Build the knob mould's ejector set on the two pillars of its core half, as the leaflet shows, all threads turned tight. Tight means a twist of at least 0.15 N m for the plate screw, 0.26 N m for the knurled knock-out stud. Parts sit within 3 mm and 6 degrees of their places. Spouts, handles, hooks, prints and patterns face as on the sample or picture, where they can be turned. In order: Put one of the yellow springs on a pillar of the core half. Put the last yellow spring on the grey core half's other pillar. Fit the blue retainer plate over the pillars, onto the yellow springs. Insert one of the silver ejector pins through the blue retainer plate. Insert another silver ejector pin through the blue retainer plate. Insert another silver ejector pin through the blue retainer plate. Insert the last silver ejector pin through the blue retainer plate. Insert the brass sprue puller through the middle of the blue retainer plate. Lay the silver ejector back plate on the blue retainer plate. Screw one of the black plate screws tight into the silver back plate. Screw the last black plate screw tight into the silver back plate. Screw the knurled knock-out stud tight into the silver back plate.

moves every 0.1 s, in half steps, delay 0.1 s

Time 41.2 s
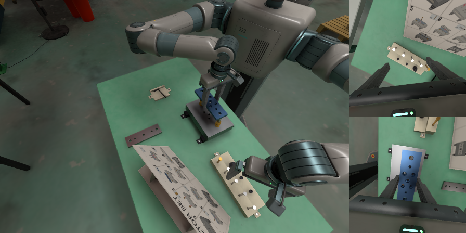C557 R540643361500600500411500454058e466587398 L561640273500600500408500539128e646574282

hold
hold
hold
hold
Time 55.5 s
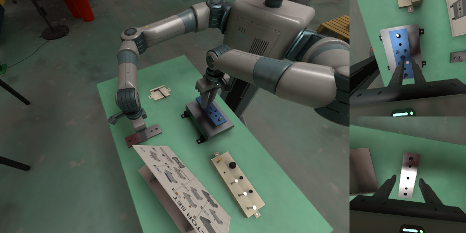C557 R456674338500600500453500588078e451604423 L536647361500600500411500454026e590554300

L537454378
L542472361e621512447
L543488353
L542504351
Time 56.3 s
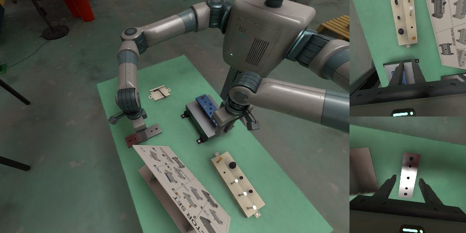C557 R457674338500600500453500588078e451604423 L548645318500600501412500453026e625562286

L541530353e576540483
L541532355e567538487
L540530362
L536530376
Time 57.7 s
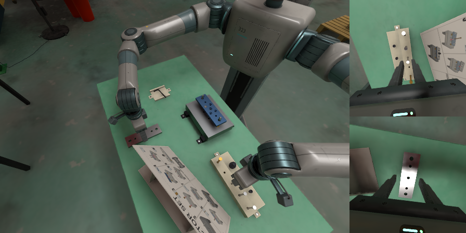C557 R457674337500600500453500588078e451604423 L558655279500600500412500453026e642572282

L499496504
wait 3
L500498502
hold
hold
L500508502
L501518504
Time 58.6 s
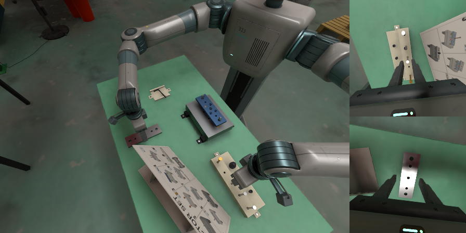C557 R457674337500600500453500588078e451604423 L558655279500600500412500453026e642572282

L501526504
L501526504
hold
hold
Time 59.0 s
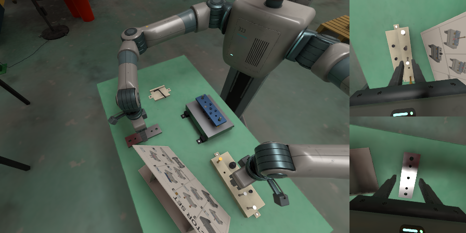C557 R457674337500600500453500588078e451604423 L558659280500600500412500453026e642574282

hold
L500498502500500500474
hold
hold
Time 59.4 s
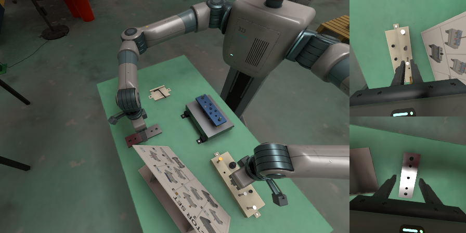C557 R457674337500600500453500588078e451604423 L558659280500600500412500453010e642575282

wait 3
L500488502
L500476502
L500458502500500502500
L501446504e501470506
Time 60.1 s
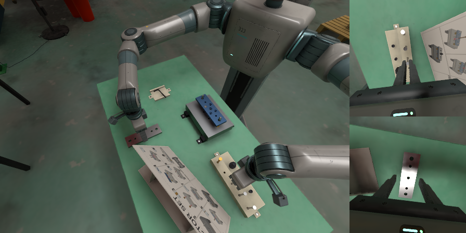C557 R457674337500600500453500588078e451604423 L558658279500600500412500453010e642574282

L500428510e501462508
L498412523
L492406552
L485408584
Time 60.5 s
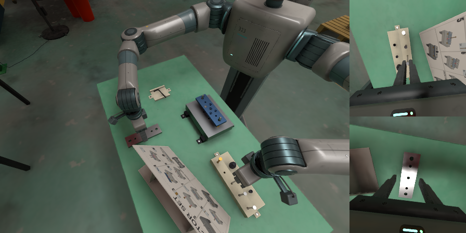C557 R457674337500600500453500588078e451604423 L558647281499600500412499453010e643567284

L482416608
L480426623
L477434632e452446518
L478442633
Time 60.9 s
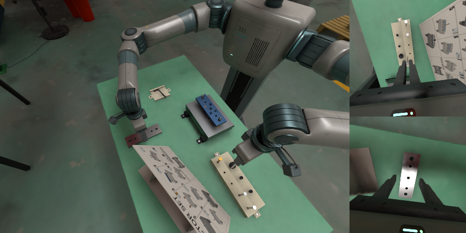C557 R457674337500600500453500588078e451604423 L555634297499600499412499453010e639559286

L476446636
L476448638
L477450640
L477454640e425444535
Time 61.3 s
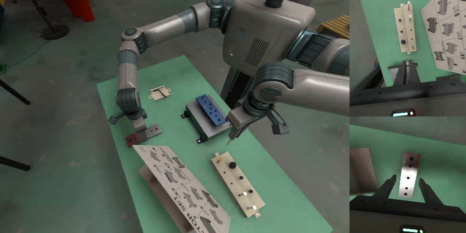C557 R457674337500600500453500588078e451604423 L551626318499600499412499453010e629550290

L477460640502502500500e421442539
L477468642
L477484644
L477502642
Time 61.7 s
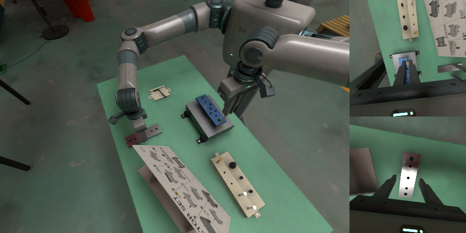C557 R457674338500600500453500588078e451604423 L547620339499600500411499454010e617541296

L478518635
L480530625e399480551
L484540602
L488544577
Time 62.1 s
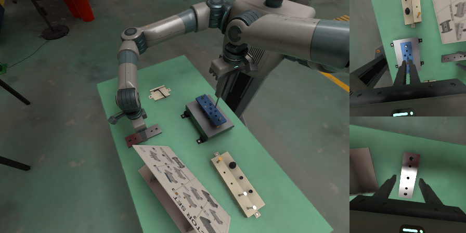C557 R457674338500600500453500588078e451604423 L543622360500600500411500454010e601537304

L494542548
L498534525
L502522510500500500500
hold
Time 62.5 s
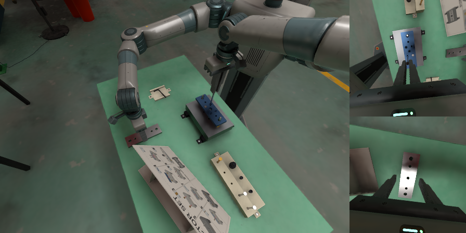C557 R457674338500600500453500588078e451604423 L541629367500600500411500454010e595538306

hold
hold
hold
hold
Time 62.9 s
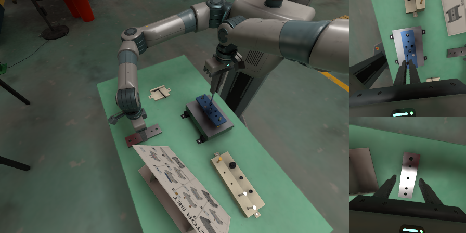C557 R457674338500600500453500588078e451604423 L541630368500600500411500454010e594538306

hold
L504500499
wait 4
L502502500
L500506500
L500510500
L500514502
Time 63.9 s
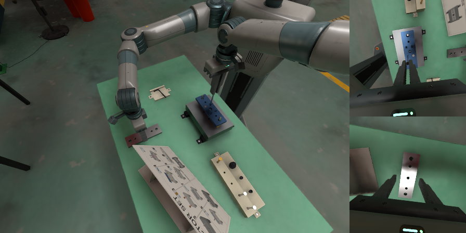C557 R457674338500600500453500588078e451604423 L542631367500600500411500454010e594539306

L502514502
L502512502
L502508502
hold
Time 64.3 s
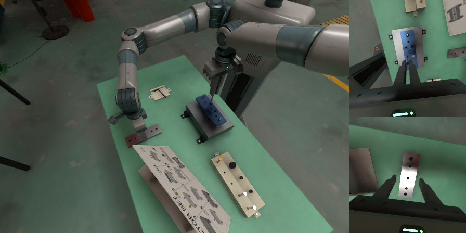C557 R457674338500600500453500588078e451604423 L541633367500600500411500454010e593540306

hold
hold
L504510501
L504522501
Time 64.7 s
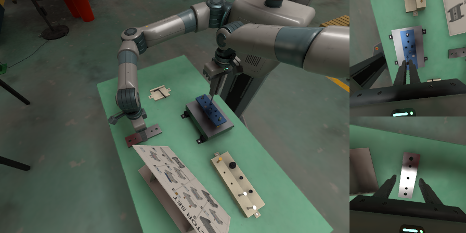C557 R457674338500600500453500588078e451604423 L541634368500600500411500454010e593540306

L504538501
L502546500
L502554500e479530493
L502556502e479532493
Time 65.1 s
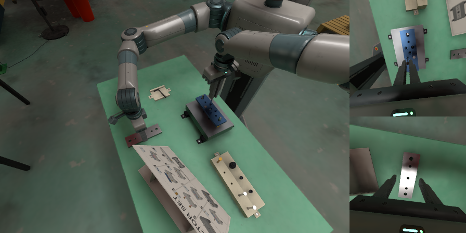C557 R457674338500600500453500588078e451604423 L541640367500600500411500454010e590544305

L502560502e477534494
L504558501e477538494
L502550502e481534493
L504540499e485528494
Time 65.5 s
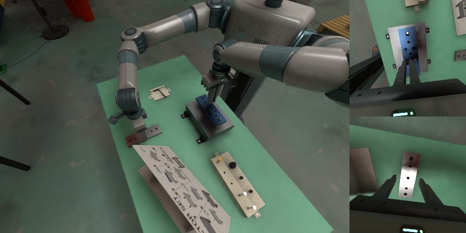C557 R457674338500600500453500588078e451604423 L542650368500600500411500454010e587549304

L502524502
hold
L502504502
hold
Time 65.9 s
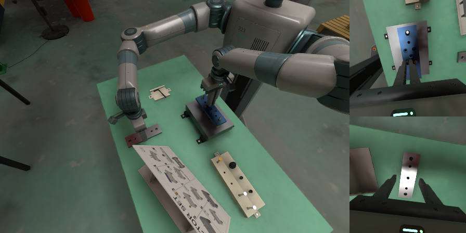C557 R457674338500600500453500588078e451604423 L541653368500600500411500454010e585551304

hold
hold
L502498500500500500516
hold
hold
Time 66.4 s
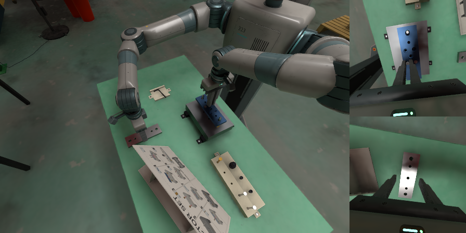C557 R457674338500600500453500588078e451604423 L541653367500600500411500454026e585551304

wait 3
L502488502
L504474497
L509454478
L513440453
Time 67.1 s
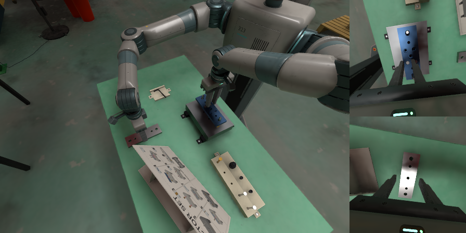C557 R457674338500600500453500588078e451604423 L541651367500600500411500454026e587549304

L521440419
L527450392e613498449
L532470373e621512445
L534486365
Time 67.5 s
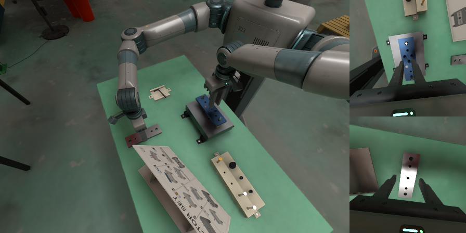C557 R457674338500600500453500588078e451604423 L544643355500600500411500454026e603548297

L534498363
L536508360
L534514361e601544461
L534520361e592542468
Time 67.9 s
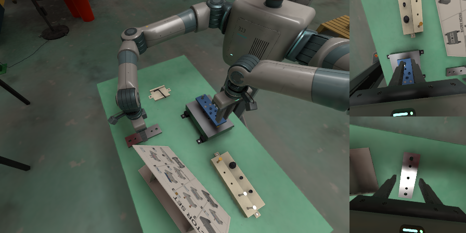C557 R457674338500600500453500588078e451604423 L549642333500600501411500454026e621554289

L534522363e585542474
L534522363e578542479
L534522363498498500500e570542482
L534522363e562540486
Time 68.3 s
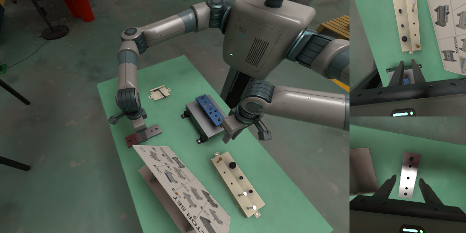C557 R457674338500600500453500588078e451604423 L554646312500600501411500454026e635560286

L534522363e555538489
L532522363e545536490
L531522367e535534492
L530524373e527530493
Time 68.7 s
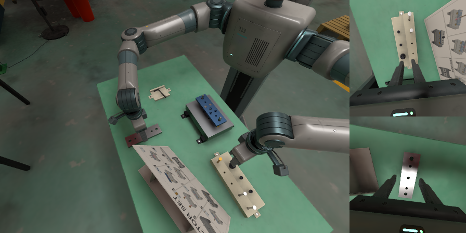C557 R457674337500600500453500588078e451604423 L559649290500600501412500453026e643565284

L528524390
L523522409
L515516435
L511512458
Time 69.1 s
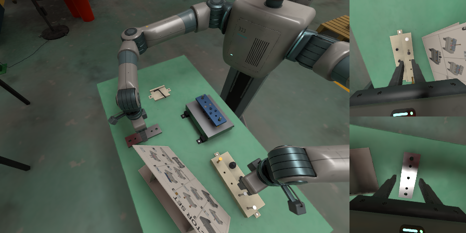C557 R457674337500600500453500588078e451604423 L563653273500600501412500453026e647569283

L504506477
L503502491
hold
hold
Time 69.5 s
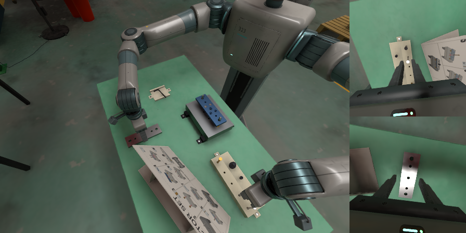C557 R457674337500600500453500588078e451604423 L564655268500600500412500453026e647570283

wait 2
L499498504
L499496504
hold
L499496504
hold
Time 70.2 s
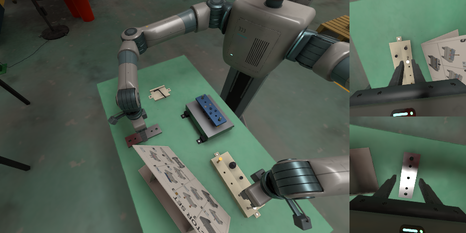C557 R457674337500600500453500588078e451604423 L564655269500600500412500453026e647570283

hold
L501508504
L501518504
L501524504
L500524502
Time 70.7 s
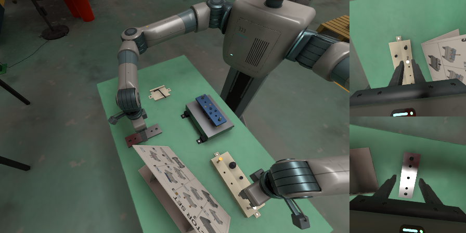C557 R457674337500600500453500588078e451604423 L564657269500600500412500453026e646571283

L500516502
hold
hold
L500498502500500500474
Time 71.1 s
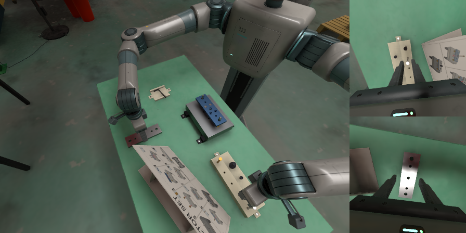C557 R457674337500600500453500588078e451604423 L564659269500600500412500453026e646572283

L500498502
hold
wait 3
L501488504
L501474504
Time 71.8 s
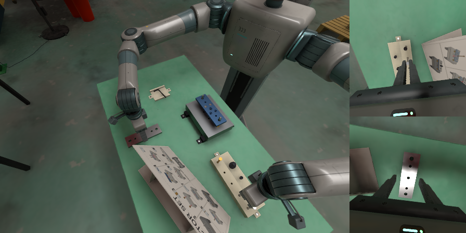C557 R457674337500600500453500588078e451604423 L564659269500600500412500453010e646572283

L500458502
L499444504
L498428511e495468507
L494416525e493460509
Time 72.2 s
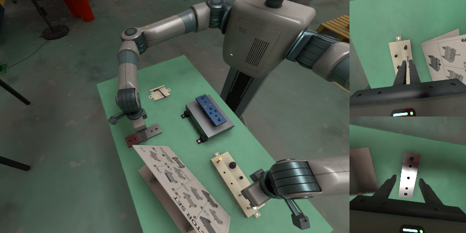C557 R457674337500600500453500588078e451604423 L564653269500600500412500453010e647569283

L485416559e487456510
L477426593e480454511
L469436619e469454511
L467444631e462454512
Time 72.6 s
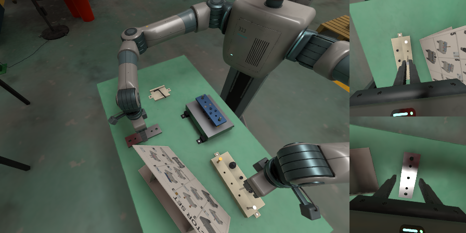C557 R457674337500600500453500588078e451604423 L561641278500600500412500453010e645562285

L466448635e454454514
L466450637e448454515
L466450635e442452518
L466448635e437450521
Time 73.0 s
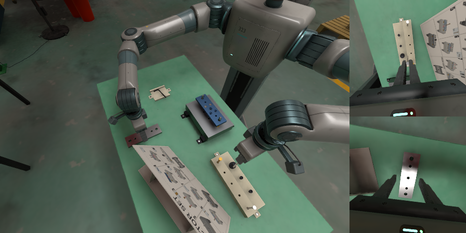C557 R457674337500600500453500588078e451604423 L556633298500600499412500453010e638554288

L466448635e433450525
L466450637e428448528
L466452637e422448533
L464454638502502500500e419446538
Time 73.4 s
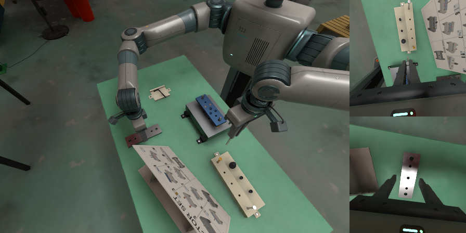C557 R457674338500600500453500588078e451604423 L550626319500600499412500453010e628545292

L464460638e414448543
L464470638e411452547
L467492633
L471514620
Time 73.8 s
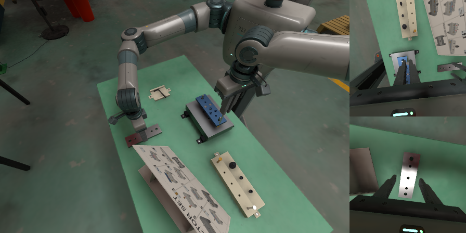C557 R457674338500600500453500588078e451604423 L544620340500600500411500454010e615537299

L479538593
L486554561
L495552531
L500542514
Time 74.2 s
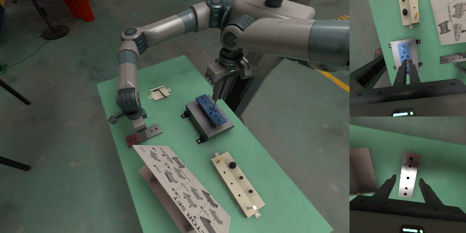C557 R457674338500600500453500588078e451604423 L540625354500600500411500454010e604537303

L503524506
hold
hold
hold
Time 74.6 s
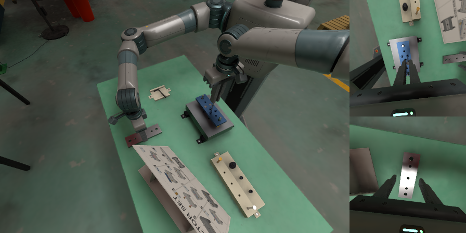C557 R457674338500600500453500588078e451604423 L540630355500600500411500454010e602538302

hold
hold
L502500500
hold
L504500499
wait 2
L502498500
hold
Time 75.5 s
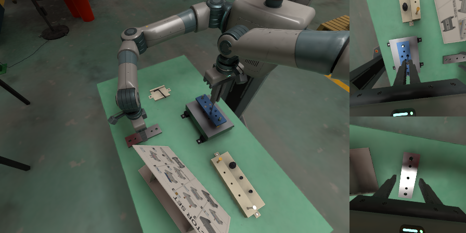C557 R457674338500600500453500588078e451604423 L540630355500600500411500454010e603539302

hold
L502500502
L502504502
L502510502
L502514502498500500500
L502514502e492504501
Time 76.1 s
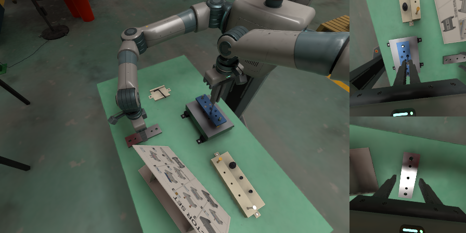C557 R457674338500600500453500588078e451604423 L540631355500600500411500454010e602539302

L502514502e492504501
L502510502e494504499
L502506502e495506497
Le497506496
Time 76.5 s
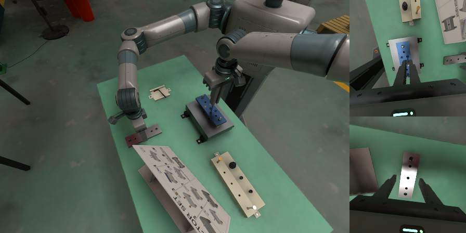C557 R457673338500600500453500588078e451604423 L540633355500600500411500454010e601539302

hold
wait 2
L502510502
L502522502
L502538502
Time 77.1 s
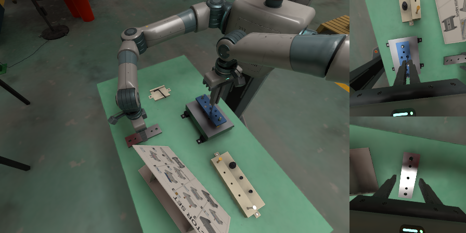C557 R457674338500600500453500588078e451604423 L540634355500600500411500454009e601540302

L502548500
L502554500
L502558500e480532491
L502558500e480532491
